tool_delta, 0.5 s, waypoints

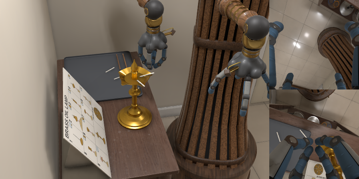R 77 937 1327, -1 100 -1, -27 -1 -96, 15, tips 0 -17 179, 17 0 178, 0 18 179, -17 0 179. L 403 845 1007, 0 100 0, -99 0 15, 195, tips 0 110 179, 110 0 179, 0 -110 179, -110 0 179. Base. Camera 1134, 0 63 77, 100 0 0

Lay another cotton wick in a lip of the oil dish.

R353434587501501497500i499500501m500500500r500500500 L500500500500500500500 B500500500
